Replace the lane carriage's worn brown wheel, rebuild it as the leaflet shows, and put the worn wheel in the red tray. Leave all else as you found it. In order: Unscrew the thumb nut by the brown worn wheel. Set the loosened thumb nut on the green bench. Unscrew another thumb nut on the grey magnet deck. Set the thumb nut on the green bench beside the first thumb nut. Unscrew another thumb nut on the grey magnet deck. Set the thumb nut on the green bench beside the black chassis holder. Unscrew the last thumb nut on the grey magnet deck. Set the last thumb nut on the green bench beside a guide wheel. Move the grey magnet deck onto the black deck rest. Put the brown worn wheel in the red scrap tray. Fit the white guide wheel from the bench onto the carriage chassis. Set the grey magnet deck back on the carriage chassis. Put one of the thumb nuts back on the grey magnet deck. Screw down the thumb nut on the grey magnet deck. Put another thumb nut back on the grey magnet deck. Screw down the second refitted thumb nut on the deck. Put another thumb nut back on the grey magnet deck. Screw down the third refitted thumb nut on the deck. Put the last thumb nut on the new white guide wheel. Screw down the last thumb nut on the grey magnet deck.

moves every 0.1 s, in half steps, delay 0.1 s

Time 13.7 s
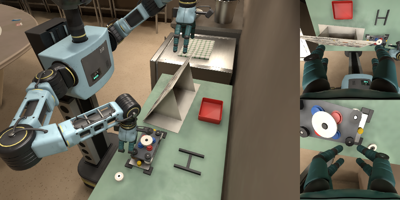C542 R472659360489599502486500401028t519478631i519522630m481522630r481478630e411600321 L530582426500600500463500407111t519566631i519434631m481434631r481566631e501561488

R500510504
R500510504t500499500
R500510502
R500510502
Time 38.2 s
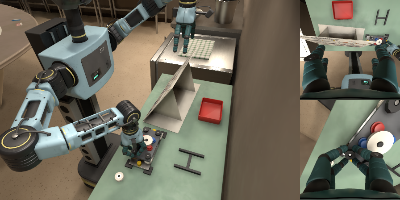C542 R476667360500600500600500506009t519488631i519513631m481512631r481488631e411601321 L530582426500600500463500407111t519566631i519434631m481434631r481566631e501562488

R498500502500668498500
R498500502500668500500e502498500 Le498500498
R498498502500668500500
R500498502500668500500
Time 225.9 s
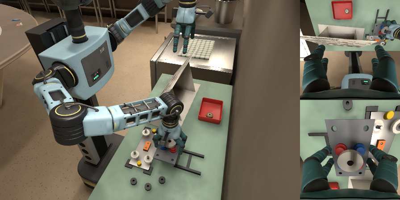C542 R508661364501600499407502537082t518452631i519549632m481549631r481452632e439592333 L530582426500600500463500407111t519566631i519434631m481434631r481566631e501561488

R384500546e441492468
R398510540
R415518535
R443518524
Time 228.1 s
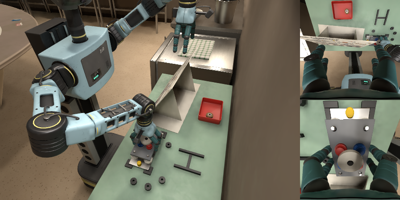C542 R489669372501600500407501536082t518452631i519549632m481549631r481452632e430594327 L530582426500600500463500407111t519566631i519434631m481434631r481566631e501561488

R498496502
Rt500521500i500467498m500466498r500532498
hold
hold
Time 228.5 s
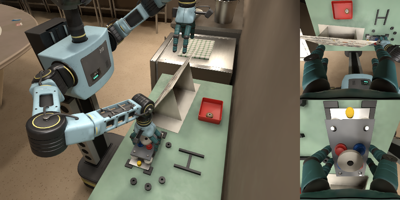C542 R489669372501600500407501536082t518452631i519550632m481550632r481452632e430594327 L530582426500600500463500407111t519566631i519434631m481434631r481566631e501561488

R498498502
hold
Rt500523499i500464496m500464496r500534496
R498502502500500502500t500524499i500463496m500463496r500536496
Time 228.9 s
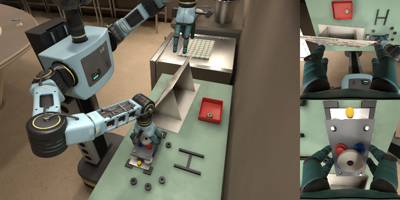C542 R489669372500600500407500536082t518452631i519549632m481549632r481452632e430594327 L530582426500600500463500407111t519566631i519434631m481434631r481566631e501561488

R498506502
R498510502
R498514502
R498496502
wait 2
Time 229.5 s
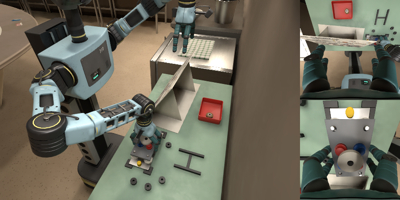C542 R489669372501600500407501536082t518452631i519549632m481549632r481452632e430594327 L530582426500600500463500407111t519566631i519434631m481434631r481566631e501561488

hold
R498498502
R498498502500500500500
Rt500523499i500464496m500464496r500534496
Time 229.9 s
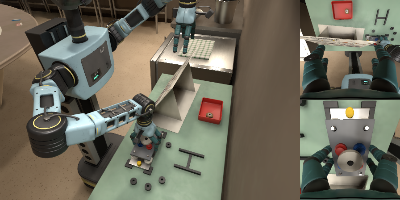C542 R489669372500600500407500536082t518452631i519549632m481549632r481452632e430594327 L530582426500600500463500407111t519566631i519434631m481434631r481566631e501561488

R500500500
R500502500
R500502502
hold
R498502502t500522500i500465497m500465497r500533497
hold
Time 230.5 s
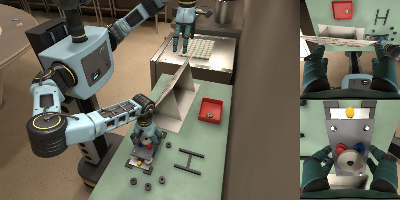C542 R489669372501600500407501536082t518452631i519549632m481549632r481452632e430594327 L530582426500600500463500407111t519566631i519434631m481434631r481566631e501561488

R496500502
R496502500
R498502500t500524499i500463496m500463496r500535496
hold
R500498502t500525499i500461495m500461495r500537496
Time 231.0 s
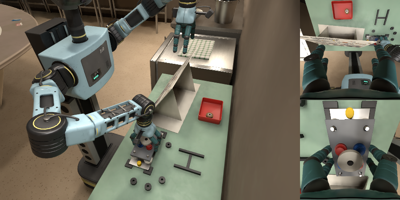C542 R489670371500600500407500536082t518452631i519549632m481549632r481452632e430595327 L530582426500600500463500407111t519566631i519434631m481434631r481566631e501561488

hold
Rm500462495
Rt500524499r500536496
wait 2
R498498502
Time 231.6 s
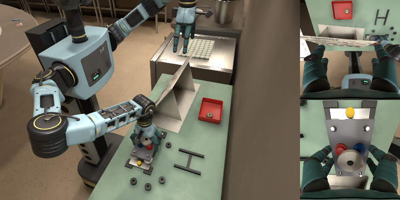C542 R489670372500600500407500536082t518452631i519549632m481549632r481452632e430595327 L530582426500600500463500407111t519566631i519434631m481434631r481566631e501561488

R498502502
R498504502
R498506502
R498504502
hold
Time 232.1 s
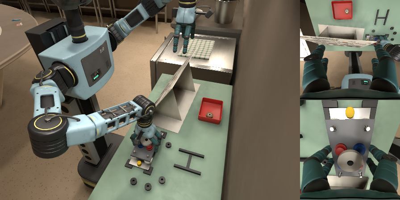C542 R489671372500600500407500536082t518452631i519549632m481549632r481452632e430595327 L530582426500600500463500407111t519566631i519434631m481434631r481566631e501561488

hold
R498500502t500518500i500471498m500471498r500527498
R498498502t500506501i500490501m500490501r500509501
Rt500499500i500501500m500501500r500499500
R498494502t500497500i500503500m500503500r500497500
R500478502t500495500i500505500m500505500r500496500
R500460502t500492500i500508500m500508500r500493500
R498444502i500506500
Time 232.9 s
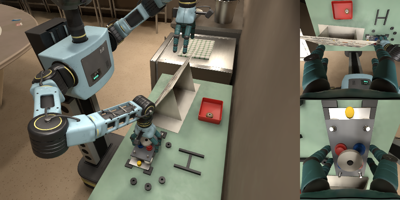C542 R489670372500600500407500536090t518447631i519553632m481553632r481448632e429594327 L530582426500600500463500407111t519566631i519434631m481434631r481566631e501561488

R498440502500500502500t500497500i500503500m500503500
R498452502
hold
hold
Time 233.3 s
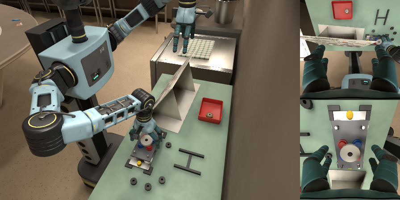C542 R489662372500600500407500536100t518442631i519558632m481558632r481443632e428592327 L530582426500600500463500407111t519566631i519434631m481434631r481566631e501561488

hold
Rm500500499r500500499
hold
R498498496t500505500i500495500m500496500r500504500
R489492468502504498500t500511500i500489500m500488500r500512500
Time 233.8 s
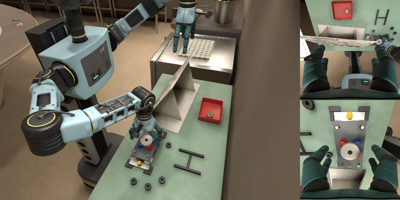C542 R489661371499600500407499536098t518443631i519557632m481557631r481443631e428592327 L530582426500600500463500407111t519566631i519434631m481434631r481566631e501561488

R478484435504510496500t500511500m500488500r500512500e437498478
R469484405508514496500t500511500i500490500m500489500r500511500
R464488387510516494500t500511500i500490500m500489500r500511500
R462494379510516494500t500511500i500490500m500489500r500512500
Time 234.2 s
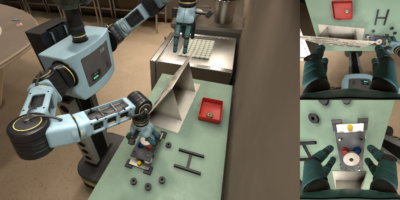C542 R485659360501600504409500541072t518457631i519545632m481544631r481456631e417593323 L530582426500600500463500407111t519566631i519434631m481434631r481566631e501561488

R460502378508516494500t500511500i500490500m500489500r500511500
R464520389506516496500t500512500i500489500m500489500r500512500
R469542407504514496500t500511500i500489500m500488500r500512500
R480566437t500505500i500488500m500490500r500505500
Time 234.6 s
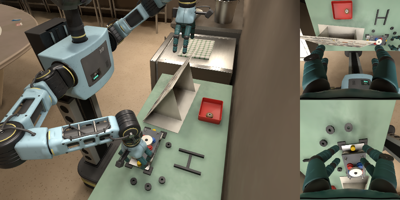C542 R480661342505600509413500549046t518471632i519533632m481532631r481469631e403597321 L530582426500600500463500407111t519566631i519434631m481434631r481566631e501561488

R487580466t500504500i500494500m500494500r500506500
R494564488i500497499m500499499r500501499
R496538498t500507498i500493498m500493498r500509498
Rt500501500i500497500m500498500r500502500
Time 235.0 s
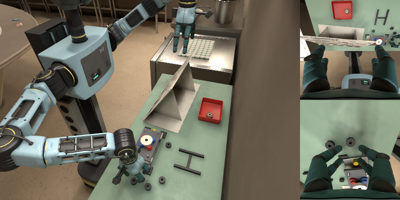C542 R479672338505599509414500550034t518476631i519526631m481526631r481474631e402600321 L530582426500600500463500407111t519566631i519434631m481434631r481566631e501561488

Ri500498500
R498500504500500500500
hold
R500500502
R498510502
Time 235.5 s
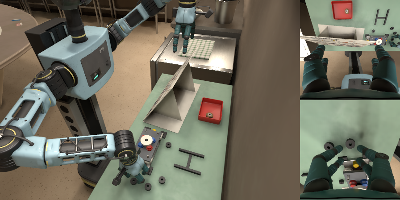C542 R478672338506599509414500550032t518476631i519524631m481524631r481476631e402600321 L530582426500600500463500407111t519566631i519434631m481434631r481566631e501561488

R496520502
R496530502
R496530502
R498522502
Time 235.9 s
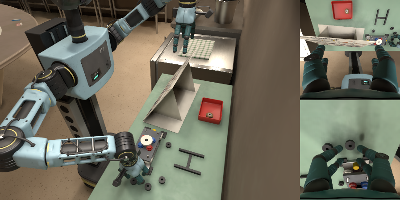C542 R478675338505599509414500550032t518476631i519524631m481524631r481476631e402601321 L530582426500600500463500407111t519566631i519434631m481434631r481566631e501561488

hold
hold
hold
hold
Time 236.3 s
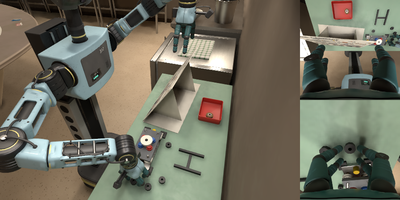C542 R478678338505599509414500550032t518476631i519524631m481524631r481476631e402601321 L530582426500600500463500407111t519566631i519434631m481434631r481566631e501561488

Rt500506500i500495500m500494500r500505500
hold
Rt500506500i500495500r500506500
Rt500506500i500495500m500494500r500506500
Rt500501500i500499500m500495500r500505500
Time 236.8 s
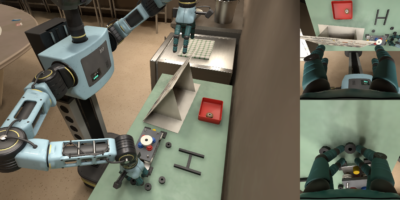C542 R478678338505599509414500550023t518482632i519520631m481518631r481481631e402601321 L530582426500600500463500407111t519566631i519434631m481434631r481566631e501561488

Rt500503499i500496499m500496499r500503499
Rt500508497i500488496m500491496r500509496
Rt500513495i500481492m500485493r500515493
Rt500513494i500479491m500484492r500516492
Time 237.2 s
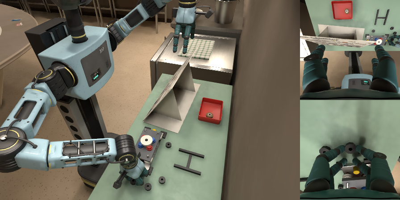C542 R478678338505599509414500550020t518483631i519519631m481509628r481490628e402601321 L530582426500600500463500407111t519566631i519434631m481434631r481566631e501561488

Rt500514495i500478492m500488495r500512495
Ri500478492
Ri500479492
R498482502e500490502
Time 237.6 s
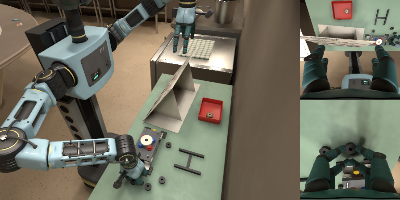C542 R478678338505599509414500550019t518484631i519519631m481505627r481494627e402601321 L530582426500600500463500407111t519566631i519434631m481434631r481566631e501561488

R498454502
R500420510500496500500
R501390524500488500500
R504388554500468500500
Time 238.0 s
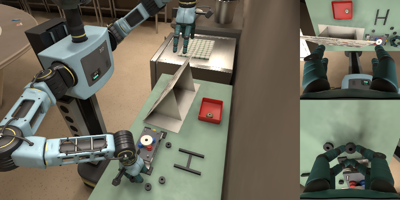C542 R478668338506599509413501549019t518484631i519519631m481505627r481494627e401599321 L530582426500600500463500407111t519566631i519434631m481434631r481566631e501561488

R509410592500442500500
R511442626500420502500e568470506
R515470647500406502500e586472509
R514486655500400502500e603470518
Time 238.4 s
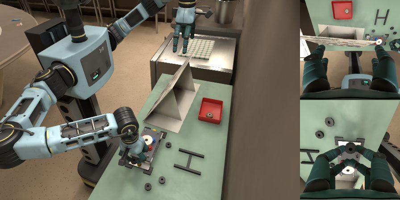C542 R480657354502599510401501516019t518484631i519519631m481505627r481494627e408595322 L530582426500600500463500407111t519566631i519434631m481434631r481566631e501561488

R514494657500396500500e609474524
R512500657502396500500e621478536
R512502655502396500500e622484544
R513514639502408500500e614492548
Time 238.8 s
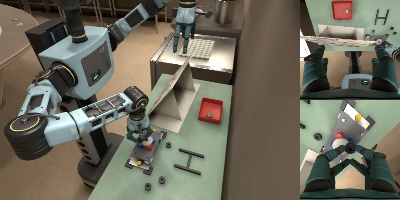C542 R483657377496600509407500463019t518484631i519519631m481505627r481494627e425591326 L530582426500600500463500407111t519566631i519434631m481434631r481566631e501561488

R510534612502424500500
R507542578502448500500
R502534546502470500500
hold
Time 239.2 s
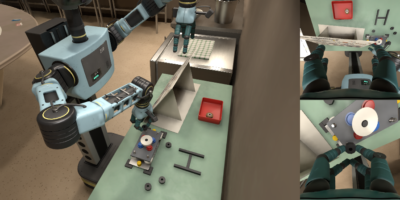C542 R485662391493599507425499434019t518484631i519519631m481505627r481494627e438592332 L530582426500600500463500407111t519566631i519434631m481434631r481566631e501561488

R498506508502494498500
R498502504
hold
hold
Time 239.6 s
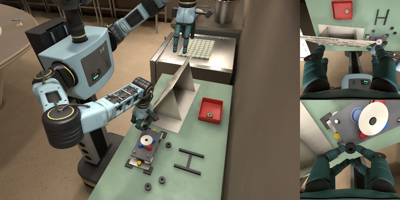C542 R485663392493599508426500432019t518484631i519519631m481505627r481494627e438592332 L530582426500600500463500407111t519566631i519434631m481434631r481566631e501561488

R500500502
R502502502
R502506502
R502510502
R500510502
R498512502t500513495i500478490
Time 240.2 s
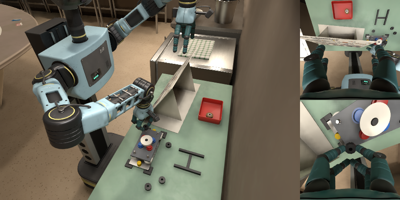C542 R485664392493599508426500432019t518484631i519519631m481505627r481494627e439593332 L530582426500600500463500407111t519566631i519434631m481434631r481566631e501561488

R498510502
R498512502
R498512502
R500498502
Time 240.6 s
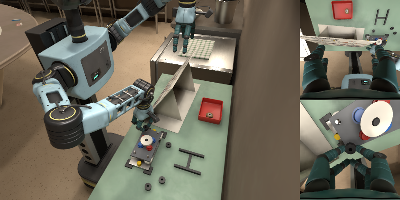C542 R485665392493599508426500432019t518484631i519519631m481505627r481494627e439594332 L530582426500600500463500407111t519566631i519434631m481434631r481566631e501561488

hold
hold
hold
hold
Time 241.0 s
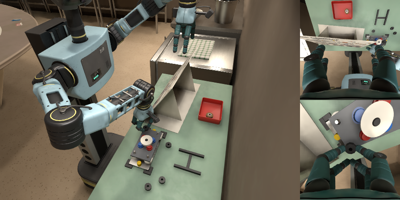C542 R485665392493599508426500433019t518484631i519519631m481505627r481494627e439594332 L530582426500600500463500407111t519566631i519434631m481434631r481566631e501561488

hold
hold
R498502502
R498506502
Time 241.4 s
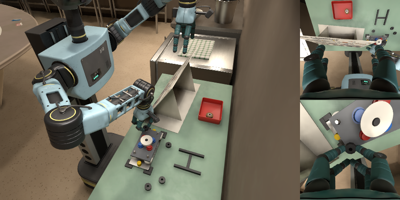C542 R485664392493599508426500433019t518484631i519519631m481505627r481494627e439594332 L530582426500600500463500407111t519566631i519434631m481434631r481566631e501561488

R498508500
R498508500
hold
hold
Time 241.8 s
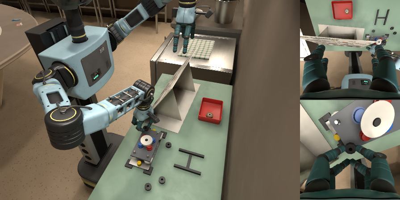C542 R485666392493599508426500432019t518484631i519519631m481505627r481494627e439594332 L530582426500600500463500407111t519566631i519434631m481434631r481566631e501561488

hold
R506500504500546500500
R512500508500594500500e500500500
R518500507500634500500e498494500
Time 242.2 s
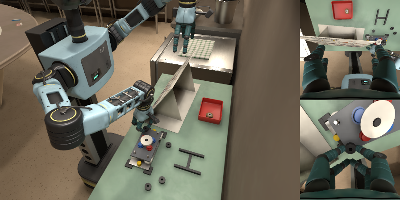C542 R485666392494599509420500440019t518484631i519519631m481505627r481494627e439594332 L530582426500600500463500407111t519566631i519434631m481434631r481566631e501561488

R520498505500650500500e498494500
R520498501500656500500e498494500
R520498497500658500500e498492500
R518498491500658500500e498490500
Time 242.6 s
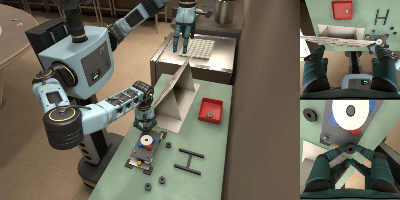C542 R488666393501599510401500513019t518484631i519519631m481505627r481494627e438593332 L530582426500600500463500407111t519566631i519434631m481434631r481566631e501561488

R516498489500658500500e500490502
R513498484500658500500e502490504
R511498482500652500500
R506498486500614500500
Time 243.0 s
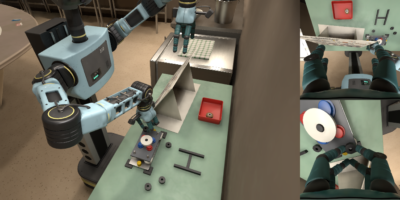C542 R491666391508599506443500582019t518484631i519519631m481505627r481494627e438592332 L530582426500600500463500407111t519566631i519434631m481434631r481566631e501561488

hold
hold
hold
hold
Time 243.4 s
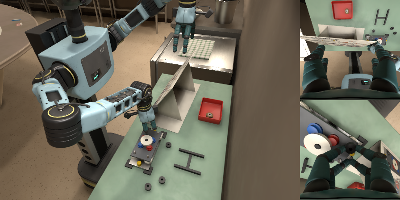C542 R492666389510599502479500598019t518484631i519519631m481505627r481494627e438592332 L530582426500600500463500407111t519566631i519434631m481434631r481566631e501561488

hold
Rt500509497i500483494m500494497r500506497
R500496502t500503499i500494498m500498499r500502499
Rt500499500i500501500m500501500r500499500
R498492504500492500500t500497500i500503500m500503500r500497500
R498480510498460504500t500495500i500505500m500505500r500495500
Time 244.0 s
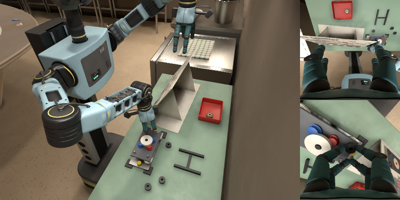C542 R492666389510599502479500598023t518482631i519522631m481507628r481492627e438591332 L530582426500600500463500407111t519566631i519434631m481434631r481566631e501561488

R495470516496430506500t500494500i500506500m500512502r500489502
R495472514496432506500t500496500i500503500m500512503r500488503
R496482510498454504500i500499500m500511503r500490503
Ri500497500m500507502r500493502
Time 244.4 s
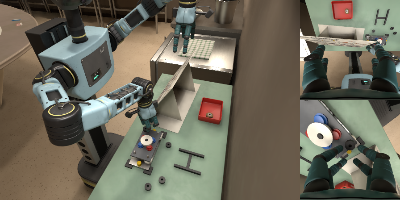C542 R492662391506600503450501587033t518477631i519526631m481518630r481481630e439590333 L530582426500600500463500407111t519566631i519434631m481434631r481566631e501561488

hold
Rm500503501
hold
R498498500500492500500t500506500i500494500m500495500r500505500
R488500496496458504500t500503500i500498500m500498500r500501500e500496500
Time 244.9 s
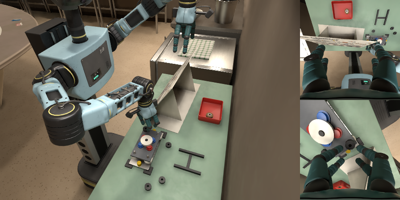C542 R492662391506600503447500585030t518477631i519523631m481523631r481478631e439591333 L530582426500600500463500407111t519566631i519434631m481434631r481566631e501561488

R478502489494416508500t500505499i500492498m500491498r500508498e498496500
R476502487492390508500t500505500i500495500m500495500r500504500
R478502489492380506500
R486500494494382504500t500504501i500497501m500497501r500502501
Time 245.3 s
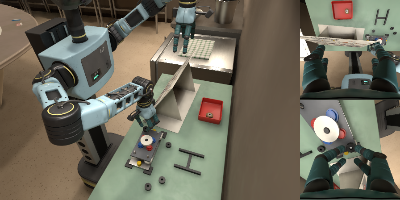C542 R489662390502600502418500557017t518483631i519516630m481516630r481484630e439590332 L530582426500600500463500407111t519566631i519434631m481434631r481566631e501561488

R492500498496386502500t500504500i500496500m500497500r500503501
R496500500498390500500m500497500r500504500e504502502
R498502502498392500500t500505498i500493497m500492497r500507498
R498508502500396500500t500501500i500499500m500499500r500501500
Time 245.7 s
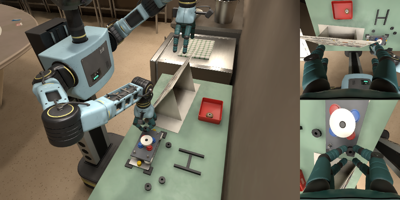C542 R488662389500600500400500501009t518488631i519513631m481513631r481487631e439591332 L530582426500600500463500407111t519566631i519434631m481434631r481566631e501561488

R498514502500400500500r500500501
R498520500500404500500r500499501
R498522500500412498500e504510502
R498518500500436498500
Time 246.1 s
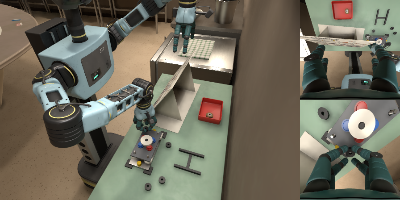C542 R488664389500600500414500450007t518488631i519512631m481512631r481488631e439593332 L530582426500600500463500407111t519566631i519434631m481434631r481566631e501561488

R498512502500462500500
R498504502
R498502502500494500500
hold
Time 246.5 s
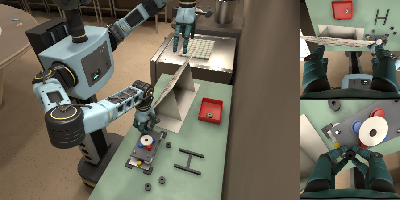C542 R488666389500600500427500432008t518488631i519512631m481512631r481488631e440593333 L530582426500600500463500407111t519566631i519434631m481434631r481566631e501561488

hold
R498498502500512500500t500505500i500496500m500496500r500505500
R498498502500530500500
R498498502500568500500t500505500i500496500m500495500r500505500
